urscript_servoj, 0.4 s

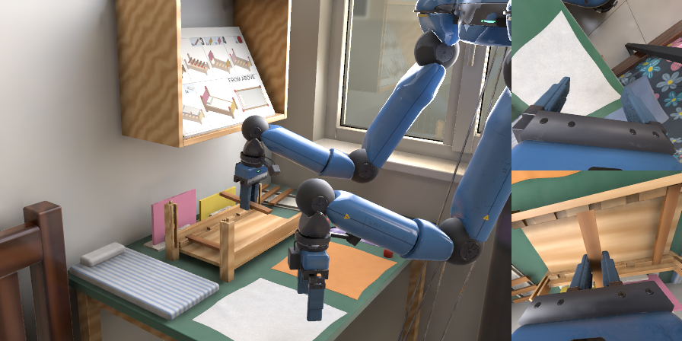R joints 3 22 93 -4 -111 37, 569 -259 864, 6 -7 -100, 67 74 -1, 21. L joints 0 10 104 0 -115 0, 486 219 831, 0 0 -100, 0 100 0, 94. Torso joints 641. Base. Camera 706 1154 1399, -11 -95 -29, -99 10 2
servoj([0.0593, 0.3917, 1.6226, -0.0671, -1.9458, 0.6484]) # right
rq_move(197) # right
servoj([0.0076, 0.1824, 1.8213, -0.0008, -2.0036, -0.0079]) # left
rq_move(0) # left
set_torso([0.641])
set_base([0.000, 0.000, 0.0000])

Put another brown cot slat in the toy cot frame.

servoj([-0.0185, 0.5267, 1.3191, -0.0077, -1.8397, 0.7491]) # right
rq_move(204) # right
servoj([0.0076, 0.1819, 1.8226, -0.0003, -2.0043, -0.0077]) # left
set_base([0.000, 0.000, 0.0001])
